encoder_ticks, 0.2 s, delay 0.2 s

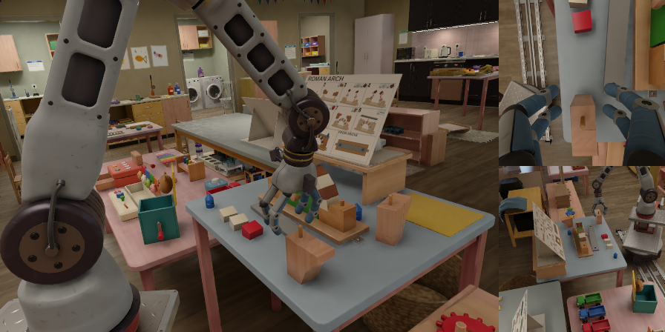R joints 67 18 124 21 43 -24, 527 -362 127, 20 14 -97, 52 -85 -2, 67, tips 18 -41 146, 18 42 147, -18 41 147, -18 -41 146. Torso joints 332. Base. Camera -126 -319 472, 95 5 -31, 2 -100 -9
2809,2255,3458,2283,2536,1772,67,18,-41,146,18,42,147,-18,41,147,-18,-41,146,332,0,0,2048

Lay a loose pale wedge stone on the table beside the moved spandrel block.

2612,2260,3466,2211,2470,2049,68,18,-42,146,18,42,147,-18,42,147,-18,-42,146,332,0,0,2048
